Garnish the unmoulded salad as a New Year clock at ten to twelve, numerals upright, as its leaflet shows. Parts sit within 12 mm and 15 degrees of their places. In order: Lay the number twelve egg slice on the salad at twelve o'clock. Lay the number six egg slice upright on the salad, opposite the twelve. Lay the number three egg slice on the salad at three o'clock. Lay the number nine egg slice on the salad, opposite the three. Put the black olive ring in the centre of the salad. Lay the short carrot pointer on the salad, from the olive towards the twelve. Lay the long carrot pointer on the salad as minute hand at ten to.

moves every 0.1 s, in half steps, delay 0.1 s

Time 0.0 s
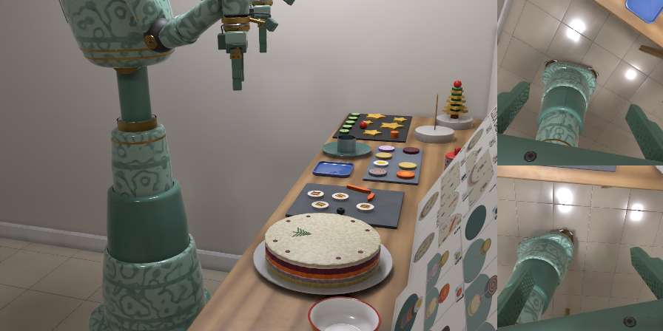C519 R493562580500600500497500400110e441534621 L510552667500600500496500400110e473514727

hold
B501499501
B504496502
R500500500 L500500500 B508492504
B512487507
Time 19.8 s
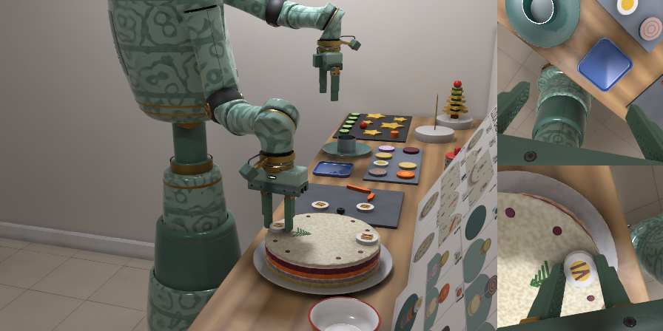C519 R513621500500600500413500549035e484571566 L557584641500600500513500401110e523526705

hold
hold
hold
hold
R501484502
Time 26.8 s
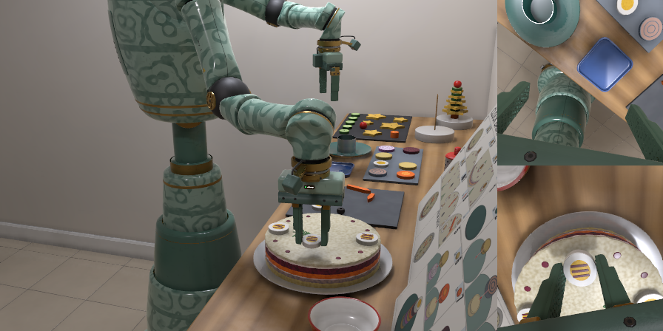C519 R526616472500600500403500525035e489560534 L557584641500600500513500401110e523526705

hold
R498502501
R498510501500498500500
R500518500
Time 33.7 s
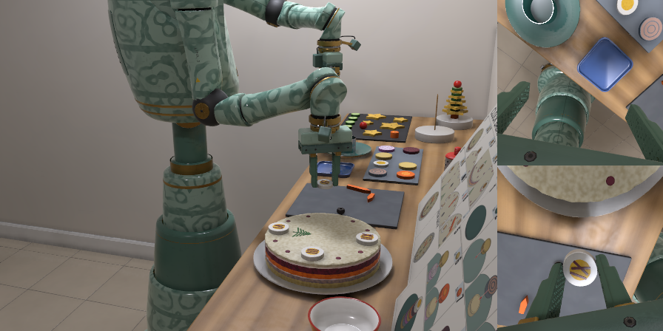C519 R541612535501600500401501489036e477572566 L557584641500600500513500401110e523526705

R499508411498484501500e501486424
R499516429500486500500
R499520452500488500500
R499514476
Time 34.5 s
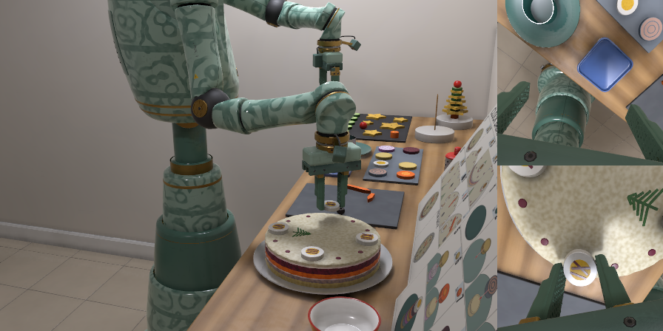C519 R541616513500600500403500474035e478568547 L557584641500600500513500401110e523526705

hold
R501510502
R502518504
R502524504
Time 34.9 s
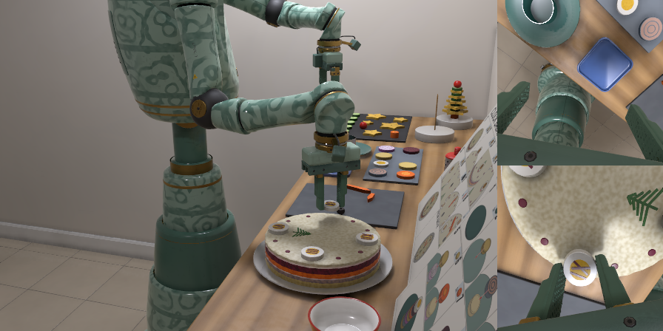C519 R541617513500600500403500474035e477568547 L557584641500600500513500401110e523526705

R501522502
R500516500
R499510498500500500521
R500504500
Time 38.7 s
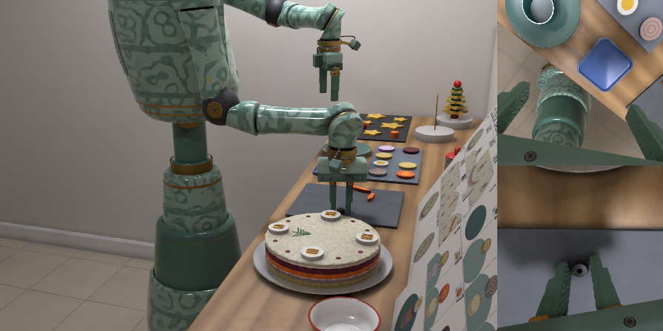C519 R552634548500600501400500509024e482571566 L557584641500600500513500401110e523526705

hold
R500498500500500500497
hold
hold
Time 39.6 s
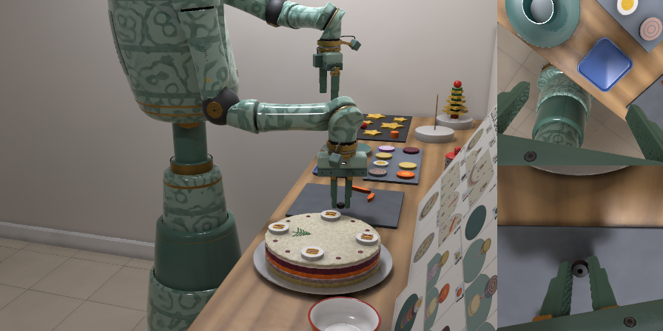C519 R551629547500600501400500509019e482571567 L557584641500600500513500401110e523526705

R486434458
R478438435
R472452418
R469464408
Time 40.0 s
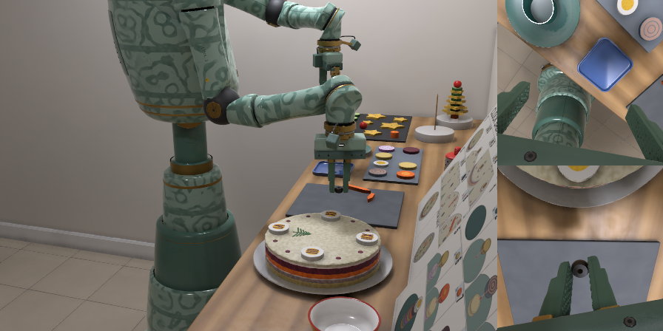C519 R548616537500600501400500509019e483571567 L557584641500600500513500401110e523526705

R469476404
R469484404e495492443
R469490404
R466496403
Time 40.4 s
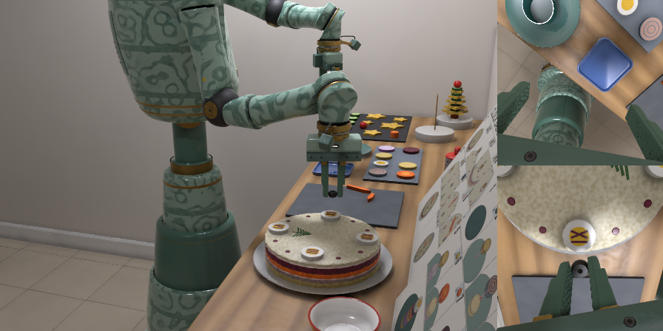C519 R542612517500600501400500509019e484570558 L557584641500600500513500401110e523526705

R468504407
R471510412497500499500
R477516429
R482520449
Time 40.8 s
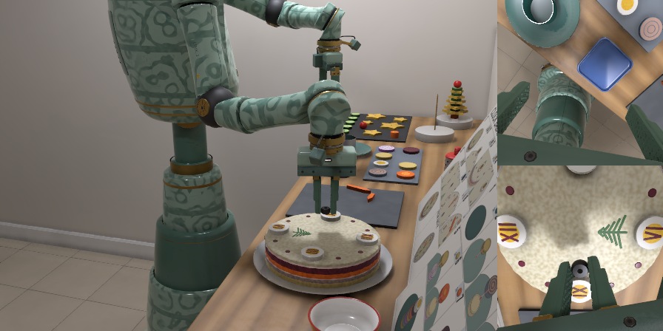C519 R535613498500600500400500509019e481567545 L557584641500600500513500401110e523526705

R490514474
hold
hold
hold
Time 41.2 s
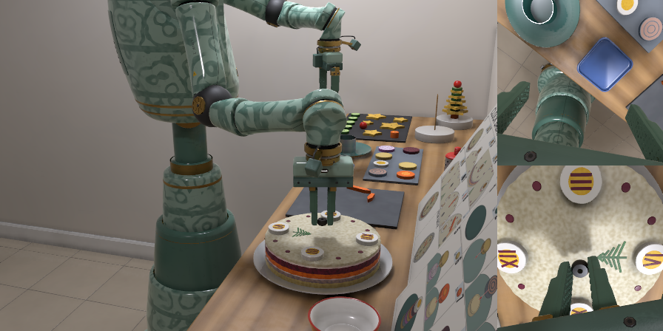C519 R534616493500600500400500509019e480565540 L557584641500600500513500401110e523526705

R500510500
R500520500
R500524500
R500522500
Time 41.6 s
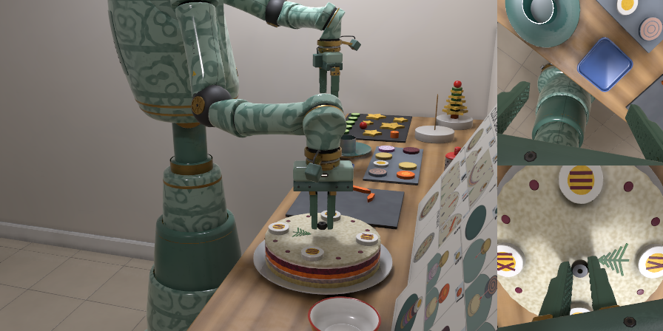C519 R534618493500600500400500509019e479565540 L557584641500600500513500401110e523526705

R500516500
R500510500500500500515
hold
hold
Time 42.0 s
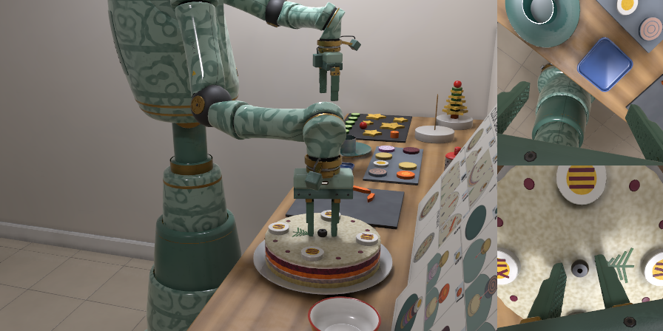C519 R534622493499600500400499509034e479565539 L557584641500600500513500401110e523526705

hold
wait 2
R500482504
R503468512
R516462532500502500500
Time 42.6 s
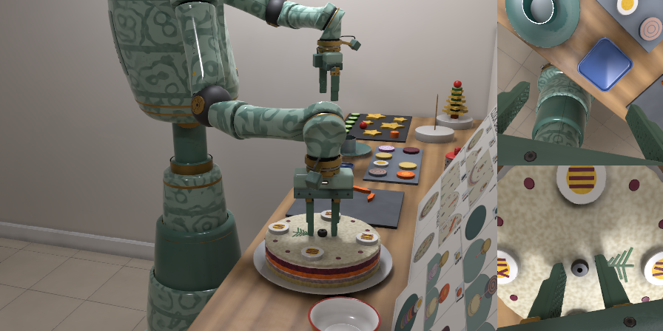C519 R534622493499600500400499509034e479565540 L557584641500600500513500401110e523526705

R530466557502506499497e519512535
R543476579500510500500e526514550
R550486594500514500497e534512561
R553494601501516502500e537510567
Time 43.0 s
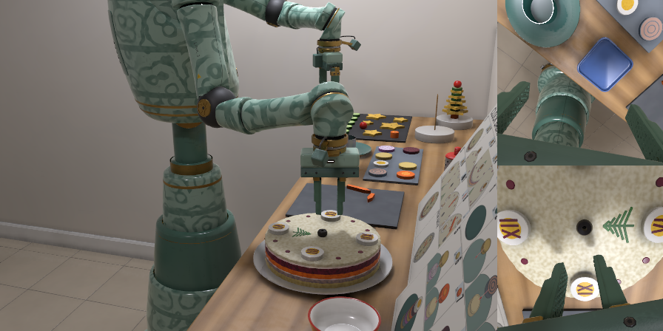C519 R540614504500600500401500513031e483568547 L557584641500600500513500401110e523526705

R553500601501516502500
R553504601500516500500
R552506599502514499500
R554510598502514499500
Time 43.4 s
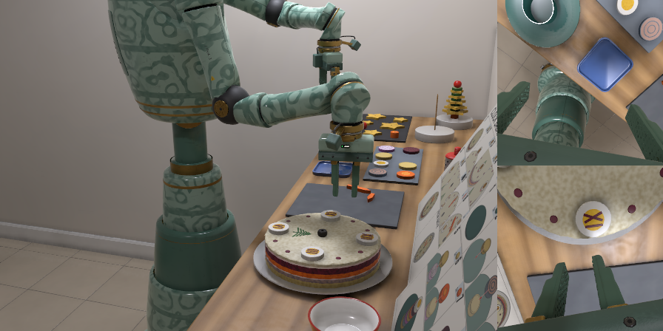C519 R550613522500600500403500523029e490569561 L557584641500600500513500401110e523526705

R554514598500516500500
R552520599500516500500e524492541
R551524597500514500500e523490533
R550528594500514500500e526488530
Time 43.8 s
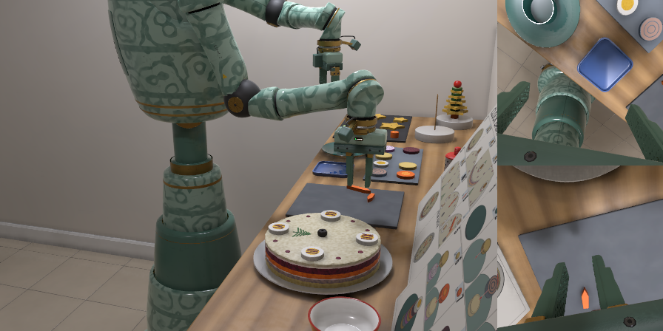C519 R561615543500600500406500534029e496568572 L557584641500600500513500401110e523526705

R546534587502514499500
R535536568502512499500
R524534546501510497500
R512522525499506498500
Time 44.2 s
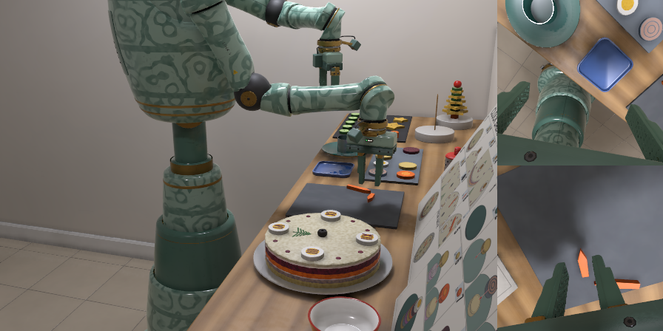C519 R572623564499600500410499544029e502565577 L557584641500600500513500401110e523526705

hold
hold
hold
hold
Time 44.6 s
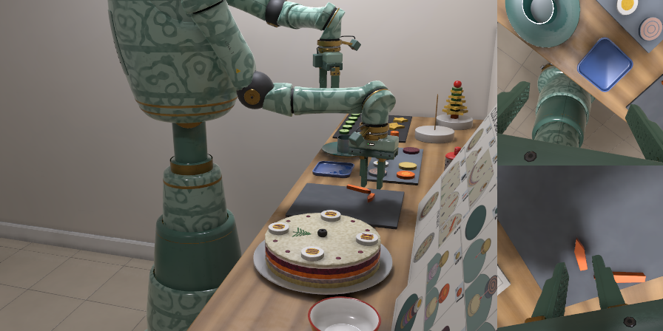C519 R574626567500600500412500547029e503565578 L557584641500600500513500401110e523526705

R497518499502500499497
R496534500
R497534499500502500497
R499526498
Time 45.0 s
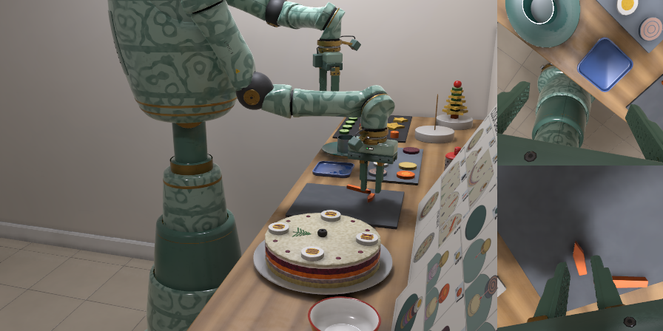C519 R574628567500600500412500547026e503565577 L557584641500600500513500401110e523526705

R499516498500500500497
R498510501
R500504500499500498497
R500500500
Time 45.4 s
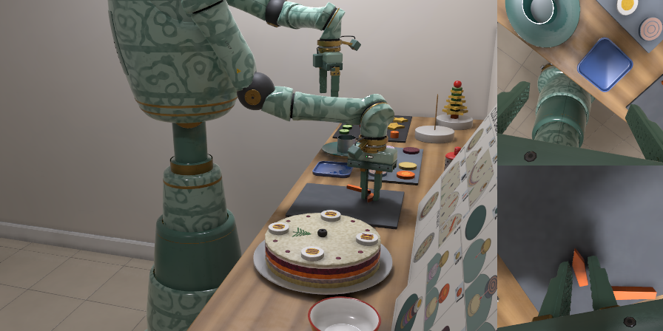C519 R573634567500600500412499547020e503565575 L557584641500600500513500401110e523526705

R498498501500500500500
R498498501500500500497
hold
R500500500500500500497
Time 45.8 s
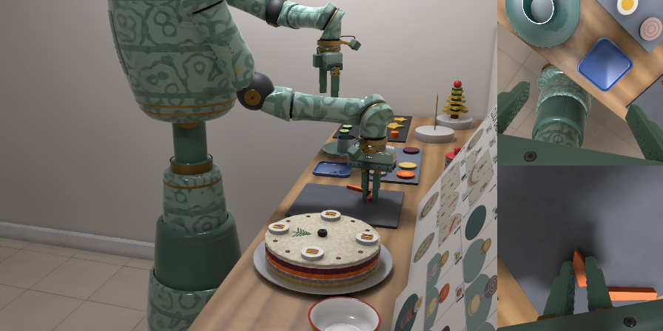C519 R573634567500600500412500547014e503565575 L557584641500600500513500401110e523526705

hold
hold
hold
R498484501
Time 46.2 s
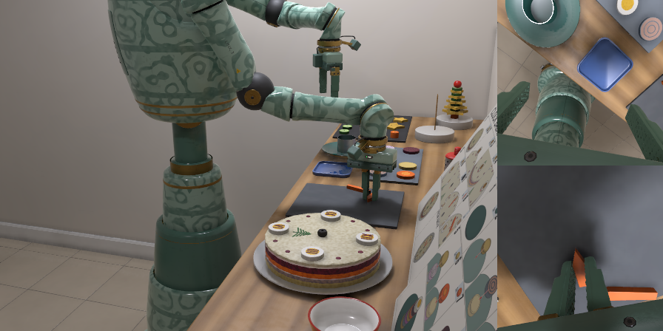C519 R573634567500600500412500547013e503565575 L557584641500600500513500401110e523526705

R496466497502498499500
R495448489502488499500e490504503
R490438474500474500500
R480438450498458501500
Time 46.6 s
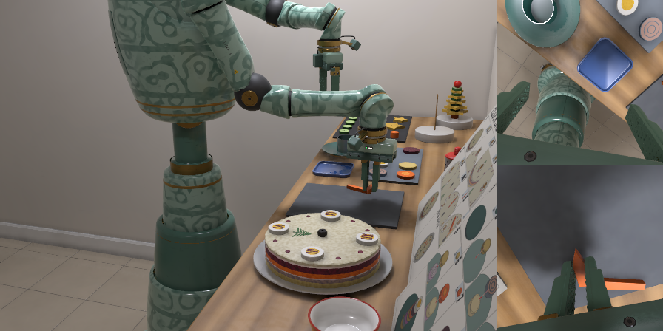C519 R573626566501600501409500542013e502565577 L557584641500600500513500401110e523526705

R470444428498444501500
R465456413501438502500
R462468407501438502500e479508437
R461476406498438501500e474506428
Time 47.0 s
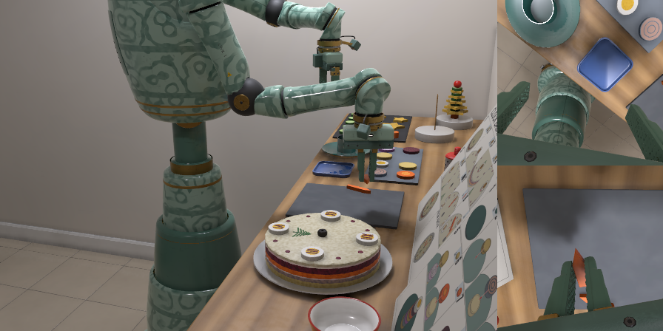C519 R566615550501600501400500504013e498567571 L557584641500600500513500401110e523526705

R460482404498438501500e471502425
R460486404500440500500e471496421
R460490404500440500500
R460494404500440500500
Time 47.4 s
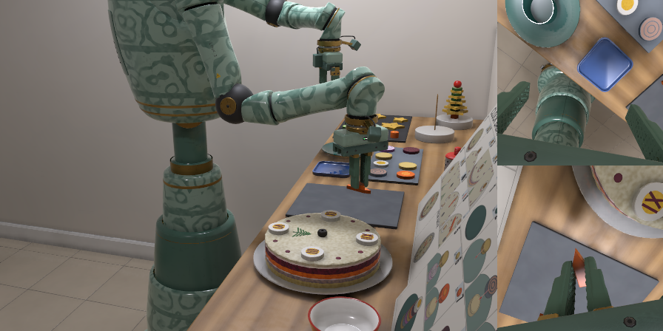C519 R558612530501600500408501460013e491568555 L557584641500600500513500401110e523526705

R460496404501440502500
R460498404500440500500
R461502406498438501500
R462506407498438501500
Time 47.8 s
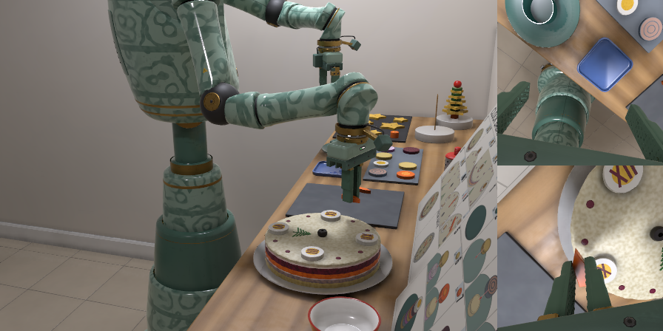C519 R550612510500600501435501424013e484564538 L557584641500600500513500401110e523526705

R465512413500440500500
R471516430499450498500
R477516449499462498500
R487510473497478499500
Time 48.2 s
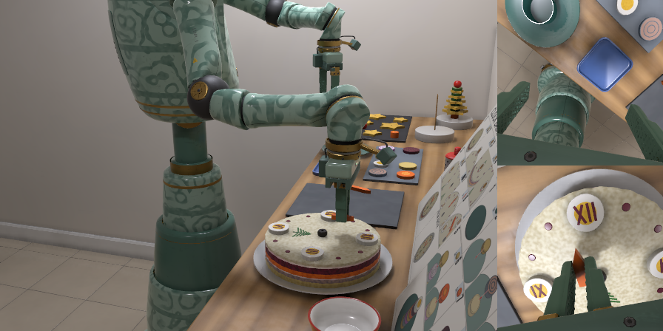C519 R543615493500600501469501405013e479558526 L557584641500600500513500401110e523526705

hold
R500500500500498500500
hold
hold
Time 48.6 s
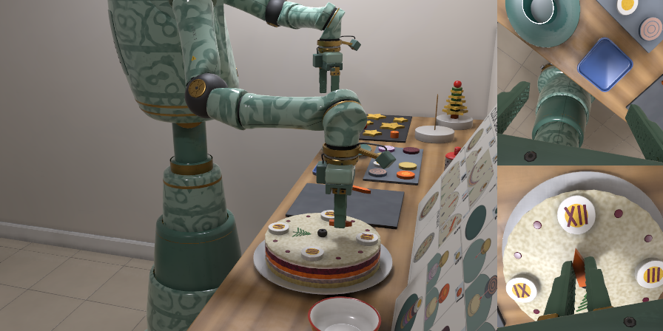C519 R542616491500600501476500403013e478556524 L557584641500600500513500401110e523526705

R500510500
R500520500498502501500
R498524501
R498522501
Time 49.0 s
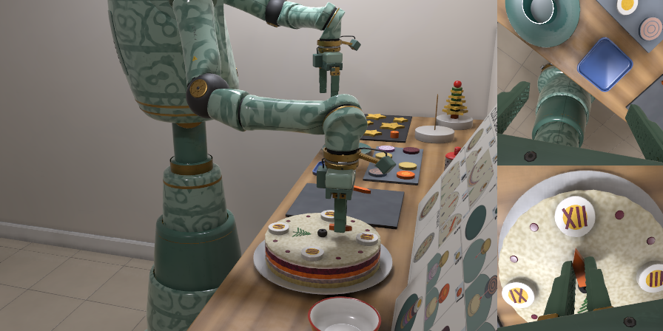C519 R542618491500600500475500403013e479556524 L557584641500600500513500401110e523526705

R500518500
R500510500501500497514
hold
R498500501500500500500
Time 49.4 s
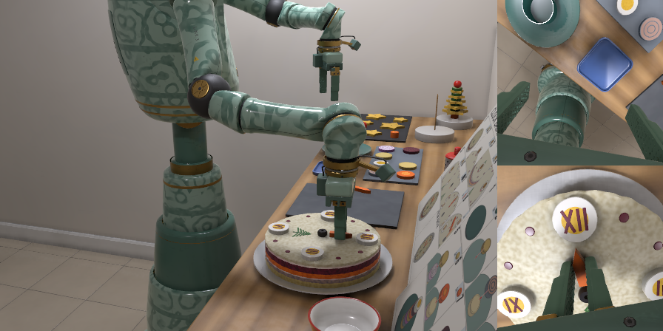C519 R542622491500600500475500403026e479557525 L557584641500600500513500401110e523526705

hold
hold
hold
R499482503
R501466511
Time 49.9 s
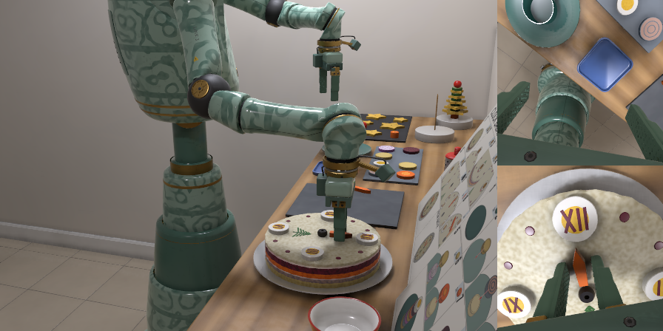C519 R542622491500600500475500403027e479557525 L557584641500600500513500401110e523526705

R509460533500504500500
R516464561500508500500
R524472586500510500500
R529482601501514502500e512528548
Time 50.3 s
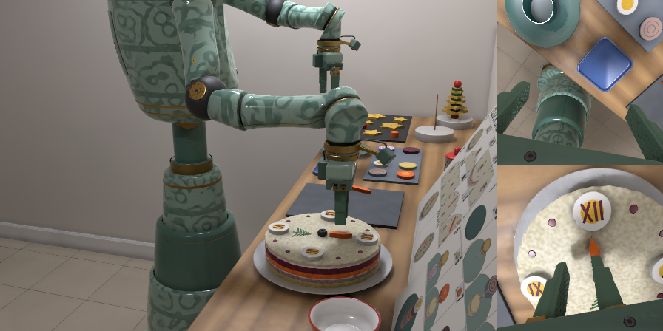C519 R544615497500600500472500404027e478558527 L557584641500600500513500401110e523526705

R531492610501516502500e518530556
R531498610502516499500e520528559
R531502610502516499500
R531504610501516502500
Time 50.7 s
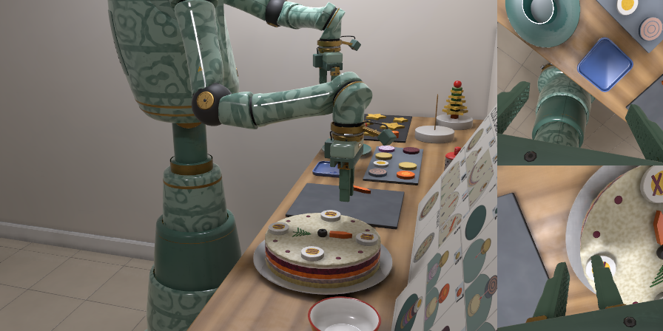C519 R550612519500600500462500407027e480564538 L557584641500600500513500401110e523526705

R531506610501516502500
R531510610500514500500
R530514608502514499500
R530516608502516499500
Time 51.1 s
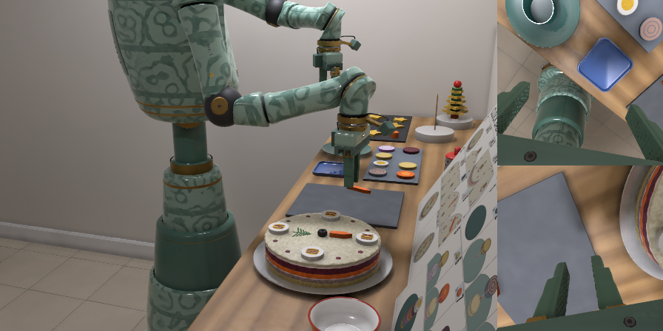C519 R557614543500600500452500412027e486568551 L557584641500600500513500401110e523526705

R530520608500516500500
R529524606500516500500
R529528601500516500500
R527532593502514499500
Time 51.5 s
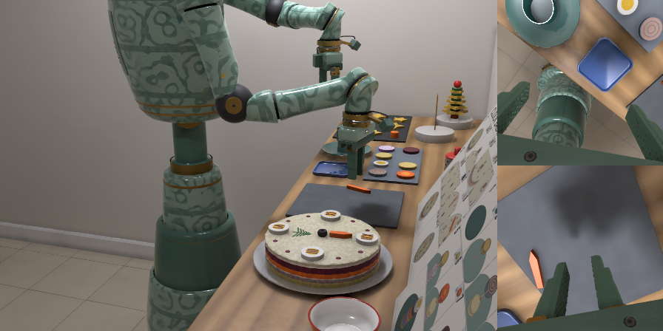C519 R563617563500600500443500418027e492569564 L557584641500600500513500401110e523526705

R520536575502512499500
R514534551499510498500
R506520526499506498500
hold
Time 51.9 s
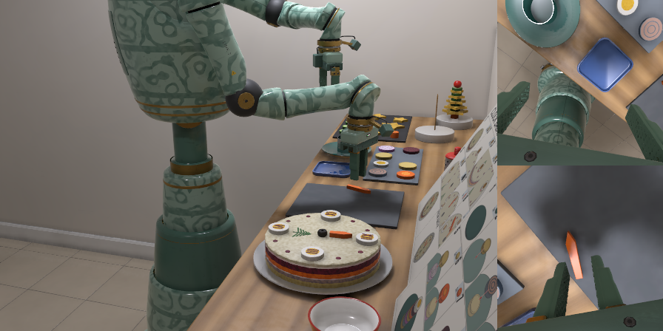C519 R568625581499600500435499424027e497568572 L557584641500600500513500401110e523526705

hold
hold
hold
hold
